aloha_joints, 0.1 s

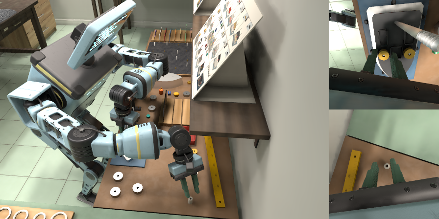R joints 134 24 -98 58 -111 81 77, 756 -286 71, 38 -33 -86, -66 -75 -1, 28. L joints 132 -5 -86 94 97 -93 10, 393 -115 62, -1 0 -100, 100 0 -1, 31. Torso joints 256. Base. Camera 865 -768 862, -31 70 -65, 92 39 -1
[2.306, -0.088, -1.495, 1.642, 1.687, -1.626, 0.170, 0.28, 2.333, 0.423, -1.712, 1.012, -1.936, 1.419, 1.343, 0.25, 0.256, 0.000, 0.000, 0.000]

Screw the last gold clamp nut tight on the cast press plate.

[2.327, -0.090, -1.511, 1.642, 1.700, -1.613, 0.433, 0.32, 2.335, 0.424, -1.712, 1.014, -1.936, 1.420, 1.343, 0.25, 0.255, 0.000, 0.000, 0.000]
